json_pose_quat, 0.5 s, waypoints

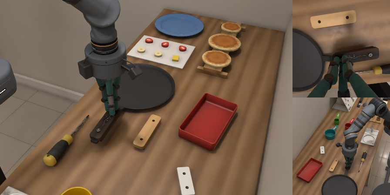R 418 237 66, 1 1 -100, 55 -84 0, 9. Camera 758 -301 647, -30 70 -65, 91 40 1
{"arm": {"position": [0.418, 0.237, 0.066], "rotation": [0.004, -0.958, -0.286, -0.006], "gripper": 0.009}}

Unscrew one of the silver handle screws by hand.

{"arm": {"position": [0.418, 0.235, 0.065], "rotation": [0.003, -0.959, -0.282, -0.004], "gripper": 0.024}}
